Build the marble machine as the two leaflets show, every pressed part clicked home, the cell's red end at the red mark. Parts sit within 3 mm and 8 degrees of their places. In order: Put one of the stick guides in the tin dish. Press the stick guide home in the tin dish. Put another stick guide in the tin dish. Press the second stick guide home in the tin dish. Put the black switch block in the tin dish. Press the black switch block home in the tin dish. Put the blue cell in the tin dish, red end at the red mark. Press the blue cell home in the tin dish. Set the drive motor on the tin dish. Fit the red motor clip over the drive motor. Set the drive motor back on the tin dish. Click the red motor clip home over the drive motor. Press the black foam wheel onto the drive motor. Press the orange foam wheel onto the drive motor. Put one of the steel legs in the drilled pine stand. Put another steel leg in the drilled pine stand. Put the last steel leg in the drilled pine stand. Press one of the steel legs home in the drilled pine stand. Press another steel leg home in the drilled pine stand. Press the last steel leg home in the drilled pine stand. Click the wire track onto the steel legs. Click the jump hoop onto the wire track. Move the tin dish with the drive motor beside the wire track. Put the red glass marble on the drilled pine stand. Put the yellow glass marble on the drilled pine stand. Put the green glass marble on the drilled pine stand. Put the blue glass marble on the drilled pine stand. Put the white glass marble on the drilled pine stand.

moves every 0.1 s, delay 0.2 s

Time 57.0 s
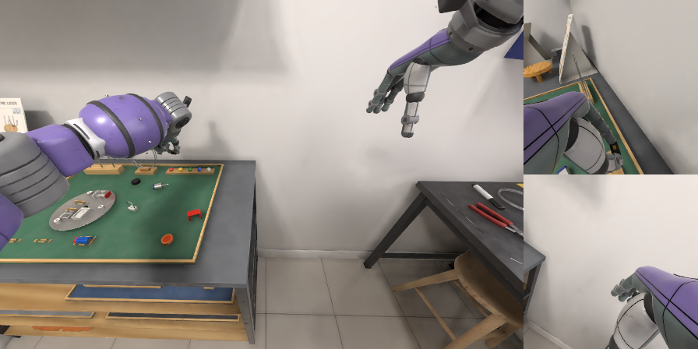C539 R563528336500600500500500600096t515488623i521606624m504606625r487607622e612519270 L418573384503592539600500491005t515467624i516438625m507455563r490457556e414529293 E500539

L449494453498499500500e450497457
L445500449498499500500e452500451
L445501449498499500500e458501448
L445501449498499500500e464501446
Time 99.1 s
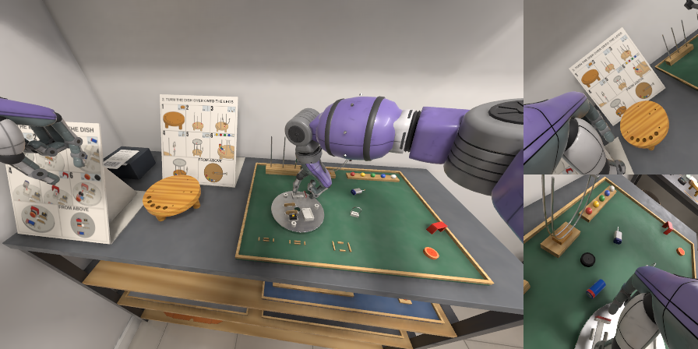C539 R535590350468595504593532484029t514517624i514578625m507545564r490542557e575522298 L418540312500600500485500401016t515475624i515431626m507456574r490460566e375524232 E500539

R488495503498500488500i501496500m500499505r500499505
R484503504498500484500t501501500m500500506r500499506
R484504504498500484500i500498500m499500506r500499505
R488502503499500487500
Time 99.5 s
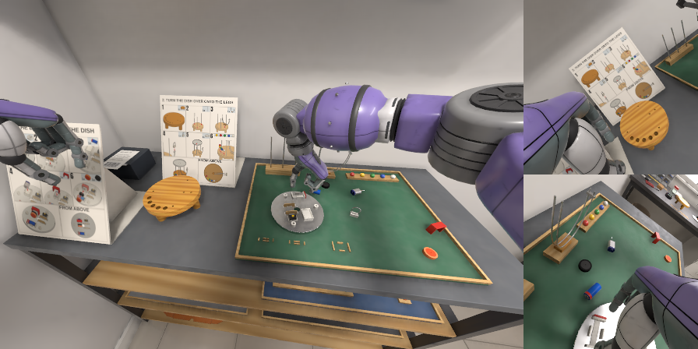C539 R530588351486599501597514483027t515518624i515575625m507544570r490541563e564520301 L418541312500600500485500401016t515475624i515431626m507456574r490460566e375524232 E500539

R493501501500500492500m500499503r500500502
R497501500
R499501500500500499500m500500501
hold
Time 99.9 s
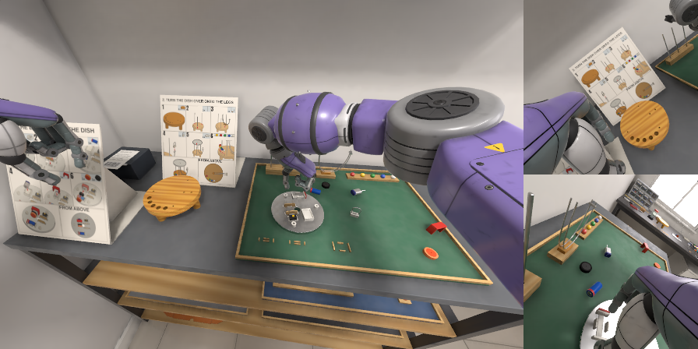C539 R528588352496600501598504483026t515518624i515575625m506543574r490540565e553522303 L418540312500600500485500401016t515475624i515431626m507456574r490460566e375524232 E500539

hold
R492504500
R485508500
R488509500
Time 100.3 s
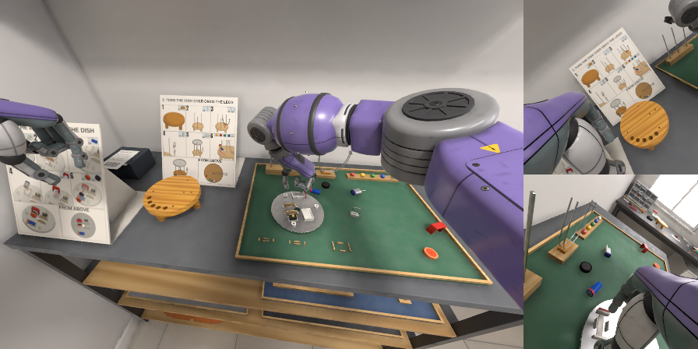C539 R525590352496600501598504483026t515518624i515575625m506543574r490540566e552522303 L418540312500600500485500401016t515475624i515431626m507456574r490460566e375524232 E500539

R496507501
R500507500
R500506500
R500503500
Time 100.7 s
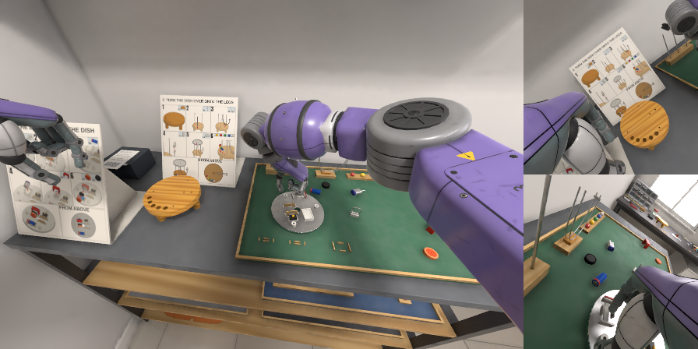C539 R523593352496600501598504483026t515518624i515575625m506543574r490540566e548525303 L418540312500600500485500401016t515475624i515431626m507456574r490460566e375524232 E500539

hold
hold
R500502500
R500504500
hold
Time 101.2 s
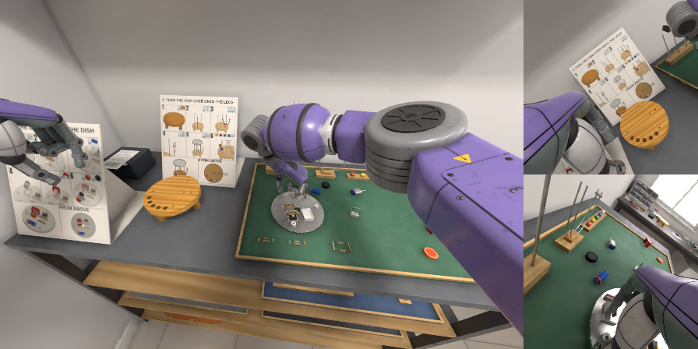C539 R523594352496600501598504483026t515518624i515575625m506543574r490540566e548526303 L418540312500600500485500401016t515475624i515431626m507456574r490460566e375524232 E500539

hold
Ri500501500
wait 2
R500495500
R500490500
R500487500e500489500
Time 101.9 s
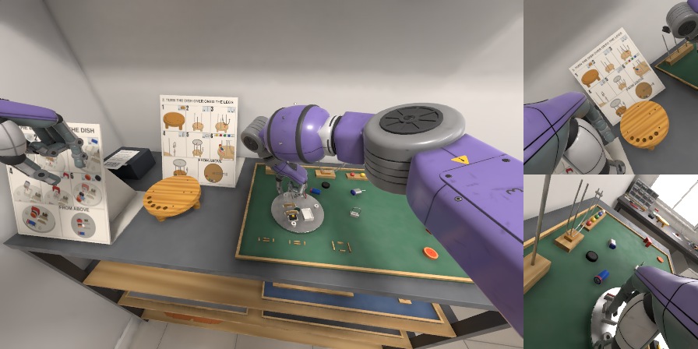C539 R523594352496600501598504483026t515518624i515575625m506543574r490540566e548526303 L418540312500600500485500401016t515475624i515431626m507456574r490460566e375524232 E500539

R500488500
R500492500
hold
hold
